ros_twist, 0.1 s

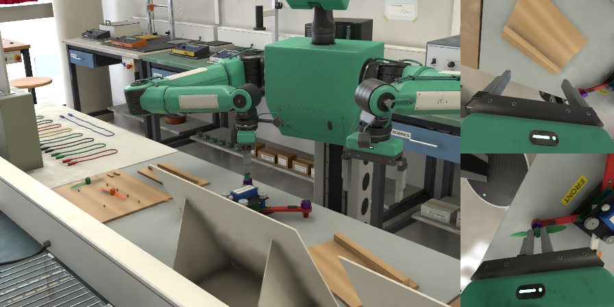R 394 -65 81, 0 0 -100, 86 52 0, 15. L 564 384 171, 0 0 -100, -3 -100 0, 110. Base. Camera 1688 825 680, -76 -56 -33, -58 81 -4

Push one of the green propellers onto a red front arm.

right_twist: {linear: {x: -0.003, y: -0.001, z: -0.013}, angular: {x: 0.00, y: 0.00, z: 0.00}}
right_gripper: {position: 0.000}
left_twist: {linear: {x: 0.000, y: 0.000, z: 0.000}, angular: {x: 0.00, y: 0.00, z: 0.00}}
left_gripper: {position: 0.110}
cmd_vel: {linear: {x: 0.000, y: 0.000}, angular: {z: 0.00}}
